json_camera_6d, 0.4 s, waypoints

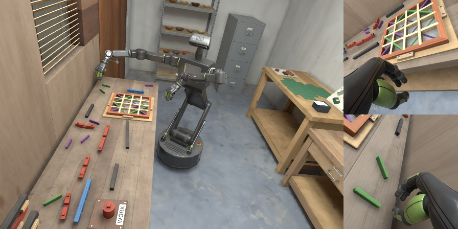R -639 -327 1988, -33 76 56, -22 51 -83, 21, tips 15 29 124, 24 65 125, 6 64 126, -10 41 66, -21 39 60. L -20 -129 1826, -14 83 55, 88 -16 45, 16, tips 15 -32 125, 24 -63 126, 6 -63 125, -10 -40 66, -21 -39 60. Base. Camera 984, 14 -83 -54
{"right": {"position": [-0.639, -0.327, 1.988], "rotation": [0.917, 0.398, 0.008, -0.216, 0.515, -0.829], "gripper": 0.021, "thumb": [0.015, 0.029, 0.124], "index": [0.024, 0.065, 0.125], "middle": [0.006, 0.064, 0.126], "ring": [-0.010, 0.041, 0.066], "little": [-0.021, 0.039, 0.060]}, "left": {"position": [-0.020, -0.129, 1.826], "rotation": [-0.460, -0.541, 0.704, 0.878, -0.156, 0.453], "gripper": 0.016, "thumb": [0.015, -0.032, 0.125], "index": [0.024, -0.063, 0.126], "middle": [0.006, -0.063, 0.125], "ring": [-0.010, -0.040, 0.066], "little": [-0.021, -0.039, 0.060]}, "base": [0.000, 0.000, 0.000]}

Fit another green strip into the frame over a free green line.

{"right": {"position": [-0.616, -0.321, 1.992], "rotation": [0.914, 0.405, 0.001, -0.227, 0.514, -0.827], "gripper": 0.021, "thumb": [0.015, 0.029, 0.124], "index": [0.024, 0.065, 0.125], "middle": [0.006, 0.064, 0.126], "ring": [-0.010, 0.041, 0.066], "little": [-0.021, 0.039, 0.060]}, "left": {"position": [-0.020, -0.130, 1.826], "rotation": [-0.460, -0.541, 0.704, 0.877, -0.155, 0.454], "gripper": 0.017, "thumb": [0.015, -0.032, 0.125], "index": [0.024, -0.063, 0.126], "middle": [0.006, -0.063, 0.125], "ring": [-0.010, -0.040, 0.066], "little": [-0.021, -0.039, 0.060]}, "base": [0.000, 0.000, 0.000]}
